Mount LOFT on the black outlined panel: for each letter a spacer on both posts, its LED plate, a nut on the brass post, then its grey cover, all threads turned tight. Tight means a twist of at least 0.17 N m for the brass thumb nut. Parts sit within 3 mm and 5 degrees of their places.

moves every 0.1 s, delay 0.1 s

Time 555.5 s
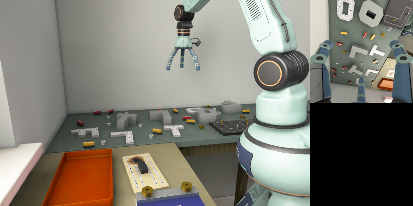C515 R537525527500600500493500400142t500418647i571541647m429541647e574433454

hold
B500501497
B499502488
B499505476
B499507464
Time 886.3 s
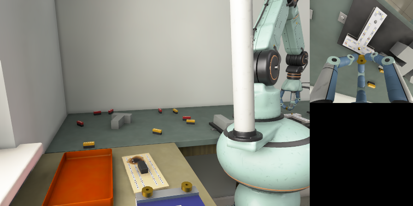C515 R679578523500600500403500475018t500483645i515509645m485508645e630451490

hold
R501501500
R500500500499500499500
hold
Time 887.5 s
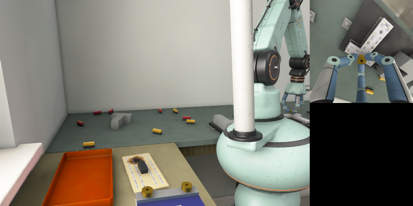C515 R681582522501600499404500472018t500483645i516508645m485508645e632454491

hold
hold
R500502500501525500500t500511495i485492492m514493493
R500502500501550500500t500510496i486493493m513494494
R500502500500559500500t500509496i487494494m511494495
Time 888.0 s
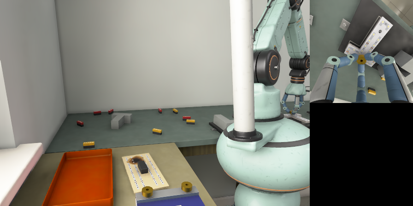C515 R681582522501600500400501496018t500483645i516508645m486508645e632454491

R500502500500561500500i487495494
R500502500500561500500i487496494m510494495
R500501500500560501500t500509496i488496495
R500502500500561501500
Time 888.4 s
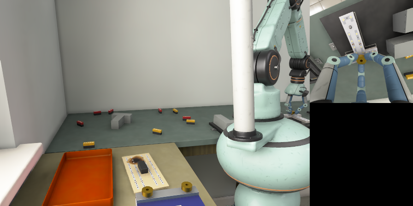C515 R681582522501600500434500575019t500482645i516508645m485508645e632454491

R500502500500561500500m510495496
R500501500500562500500
R500502500500560500500
R500502500500560500500
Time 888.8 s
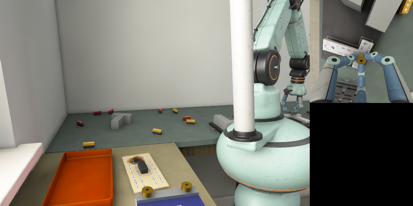C515 R681582522501600500518500598019t500482645i516508645m485508645e632454491

R500501500500561501500
R500502500500561501500
R500502500500560500500
R500501500500560500500
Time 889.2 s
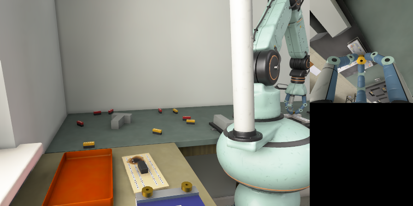C515 R681582522500600500589500546019t500482645i516508645m485508645e632454491

R500501500500560500500
R500502500500561500500
R500502500500560500500
R500501500500560500500
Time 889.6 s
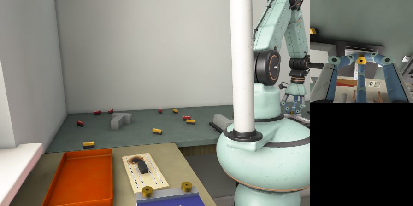C515 R681582522501600500592499461019t500483645i516508645m485508645e632454491

R500501500500561500500
R500501500501561500500
R501501500501561500500
R501501500500561500500
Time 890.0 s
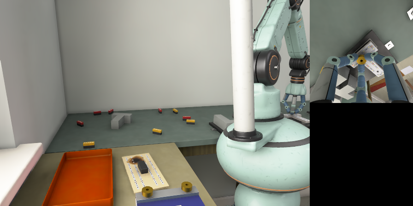C515 R681582522501600500527500404019t500483645i516508645m485509645e632454491

R500501500500561500500t500508496i489496495m509494495
R500501500500560500500
R500501500500555500500
R500501500500536500500
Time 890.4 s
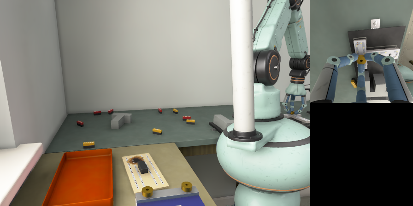C515 R681582522500600500441500419019t500483645i516508645m485508645e632454491

hold
R500501500500502500500
hold
R500501500500499500500t500506498i492497497m507496497
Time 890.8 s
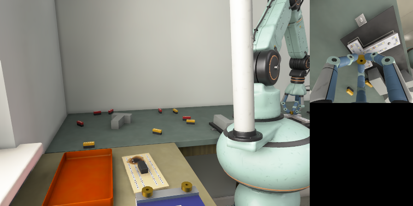C515 R681582522500600500425500434019t500482645i516508645m485508645e632454491

R500501500500495500500t500502499i497499499m503499499
R500501500500487500500t500499500i501500500m499501500
R500501500500468500500t500497500i503501500m497502500
R500501500500450500500t500497500i503501500
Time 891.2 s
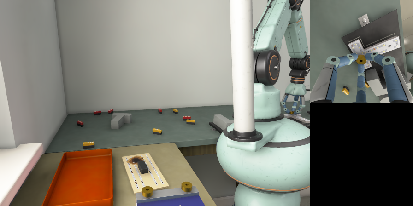C515 R681582522500600500452500412024t500480646i518509645m482509645e632454491

R500501500500442500500i502501500
R500500500500440500500t500498500m498501500
R501500500500439500500t500497501i502502501m498502501
R501500500500439500500i502502501m498502501
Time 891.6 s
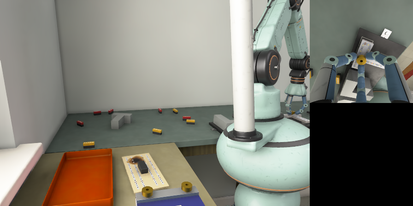C515 R681582522500600500528500404029t500477646i519511646m481510645e633454491

R500500500500440500500m498502501
R500500500500441500500t500499500
R500500500500439500500i501501500
R500500500500440500500
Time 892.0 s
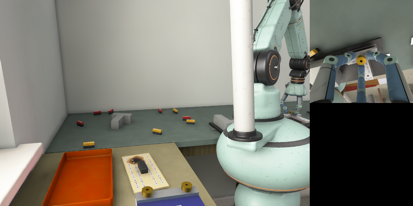C515 R681583522501600500593499463033t500475647i521512646m479512646e633454491

R500500500500441500500
R500500500500441500500
R500500500500440500500
R500500500500439500500
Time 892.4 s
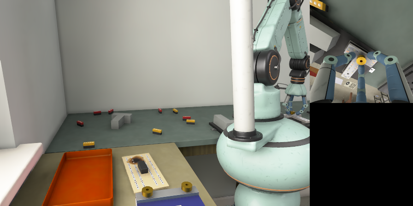C515 R681582522501600500588499548033t500475646i522513646m479512646e633454491

R500500500500440500500
R500500500500440500500
R500500500500440500500
R500500500500440500500
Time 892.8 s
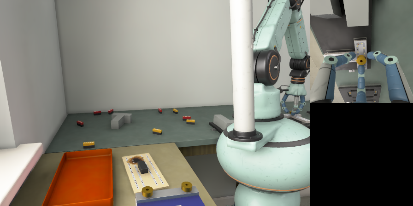C515 R681582522500600500517500599033t500475646i522513646m479512646e633454491

R500500500500439500500
R500500500500441499500
R500500500500441499500
R500500500499440500500
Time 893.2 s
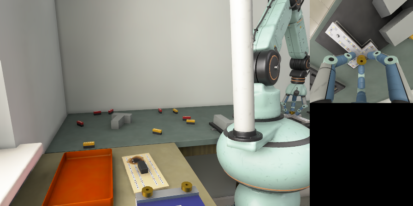C515 R681582522500600500433500574033t500475646i522513646m479512646e633454491

R500500500499441500500
R500500500500440500500
R500500500500440500500
R500500500500444500500
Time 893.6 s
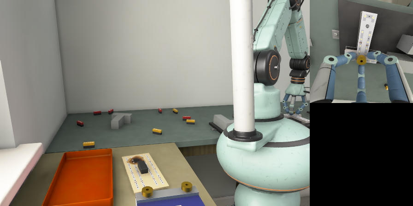C515 R681582522500600500400500494033t500475646i522513646m479512646e633454491

R500500500500465500500
R500500500500489500500
hold
hold
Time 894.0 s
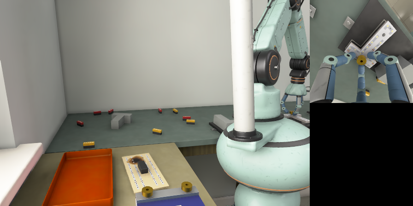C515 R681582522500600500407500464033t500475646i522513646m479512646e633454491

Rt500505500i497498500m504498500
R500500500500501500500
R500500500500503500500t500505500i497498500m504498500
R500500500500506500500t500505500i496498500m504498500
R500500500500514500500t500505500m504498500
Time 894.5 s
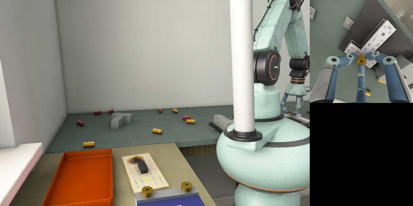C515 R681582522500600500405500468024t500481647i518510646m483510646e633454491

R500500500500524500500t500499500i496498500m504498500
R500500500500539500500t500501500i499500500m501499500
R500501500500552500500t500506497i495497497m505496497
R500501500500557500500t500511495i490495494m510492494
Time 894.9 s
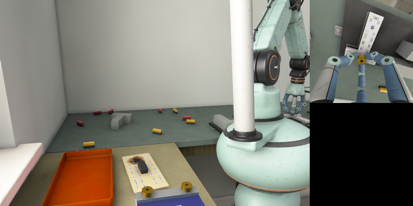C515 R681583522500600500403500523021t500482647i517509647m485510647e633454491

R500500500500558500500t500513494i486493493m513490492
R500500500500558500500t500512495i487493494m512491493
R500499500500559500500
R500499500500558500500t500511495
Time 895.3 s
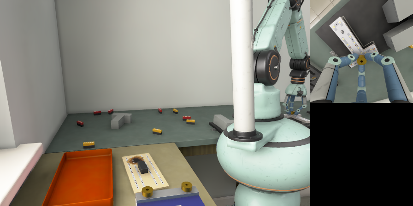C515 R681583522500600500455500589019t500483646i516509646m485510646e633454491

R500500500500558500500m512491493
R500500500500558500500
R500499501500559500500
R500499501500558500500
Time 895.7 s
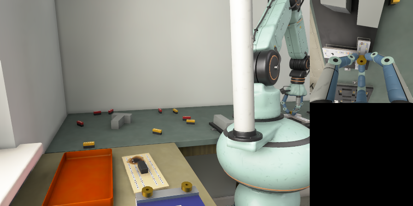C515 R681583522500600500538500592019t500483647i516509646m485509646e633454491

R500500500500559500500
R500500500501558500500
R500499500501560500500
R500499500500559500500
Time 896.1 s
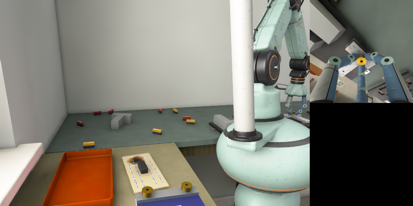C515 R681583522500600500596500529019t500483647i516509646m485509646e633454491

R500500501500559500500
R501499500500557500500
R501499500500559500500m512490493
R500500500500559500500
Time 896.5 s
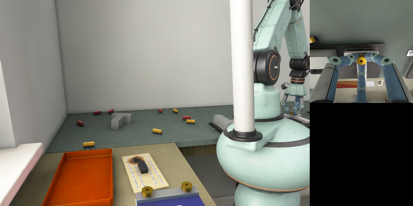C515 R681583522500600500584500446019t500483647i515509646m485509646e633454491

R500499500500559500500
R500499500500559500500
R500499500500558500500
R500499500500558500500
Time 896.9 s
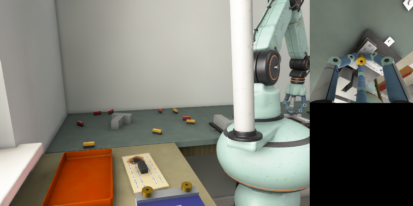C515 R681583522500600500512500401019t500483647i515509646m485509646e633454491

R500499500500558500500
R500499500500559500500
R500499500500554500500
R500499500500534500500
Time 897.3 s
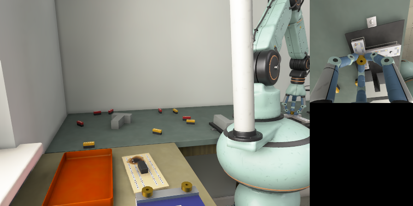C515 R681583522500600500433500426019t500483647i515509646m485509646e633454491

R500499500500513500500
hold
hold
hold
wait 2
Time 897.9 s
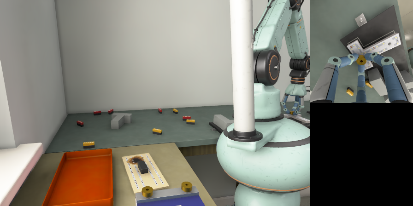C515 R681583522500600500425500434019t500483647i515509646m485509646e633454491

R500498500
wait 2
R500498500500495500500t500509496i492494495m509493495
R500498500500487500500t500503499i497498499m503498499
R500498500500469500500t500499500i501500500m499501500
R500499500500450500500t500497500i503501500m498502500
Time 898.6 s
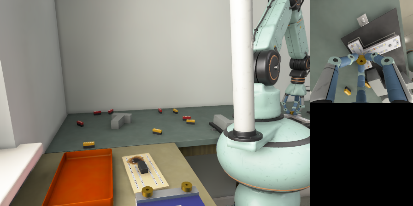C515 R681583522500600500436500424021t500482647i515510646m483509647e633454491

R500499500500441500500t500495500i505502500m496503500
R500500500500439500500t500494500i505502500m496503500
R500500500500439500500t500496500i503502500
R499501500500441500500m499501500
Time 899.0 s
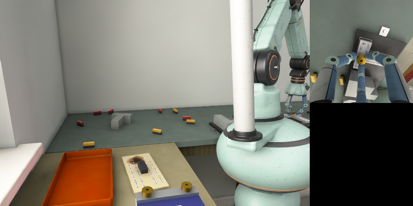C515 R681582522500600500517500402031t500476647i520512646m479512647e633454491

R499500500500441500500
R500500499500440500500
R500500499500439500500
R500500500500440500500
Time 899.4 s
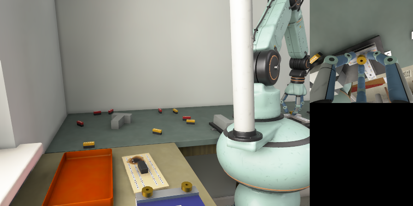C515 R681582522500600500588500452033t500476647i521512646m479512647e633454491

R500500501500441500500
R500500500500440500500
R500500500500440500500
R500500500500440500500
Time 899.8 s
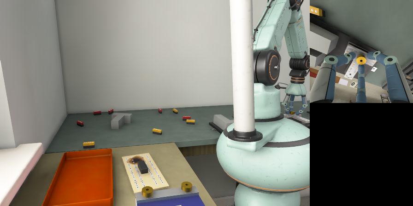C515 R681582522500600500588500548033t500476647i521512646m479512647e632454491

R500500500500440500500
R500500500500440500500
R500500500500440500500
R500500500500440500500
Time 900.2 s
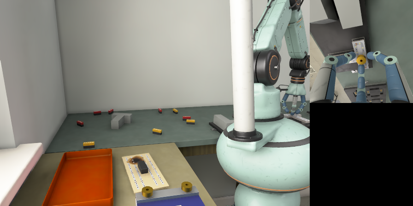C515 R681582522500600500528500596033t500476647i521512646m479512647e632454491

R500500500500439500500
R500500500500440500500
R500500500500440500500
R500500500500440499500
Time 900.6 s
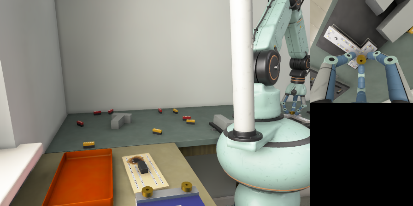C515 R681582522500600500442500582033t500476647i521512646m479512647e633454491

R500500500500440499500
R500500500500440500500
R500500500500441500500
R500500500500444500500
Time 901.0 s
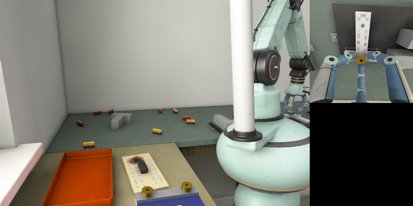C515 R681582522500600500400500505033t500476647i521512646m479512647e633454491

R500500500500465500500
R500500500500487500500
hold
hold
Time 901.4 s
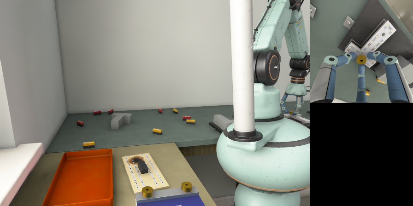C515 R681582522500600500407500463033t500476647i521512646m479512647e633454491

hold
hold
R500501500
hold
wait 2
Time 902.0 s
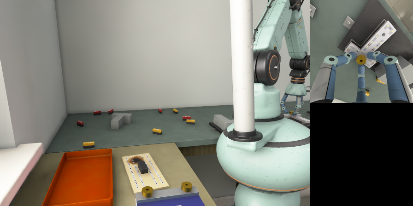C515 R681582522500600500407500463033t500476647i521512646m479512647e633454491

R500500500500501500500t500506500i496498501m505497500
R500500500500502500500
R500500500500503500500t500506500i496497500m505497500
R500500500500506500500t500506500i495496500m505497500
R500501500500514500500t500501500i495496500m505497500
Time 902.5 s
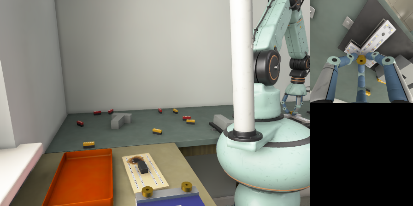C515 R681582522500600500406500467023t500481647i517510647m483510647e633454491

R500501500500524500500t500502499i498499499m503498499
R500501500500539500500t500507497i493497496m507495496
R500500500500551500500t500511495i488494493m512492493
R500500500500557500500t500513494i485493492m514491491
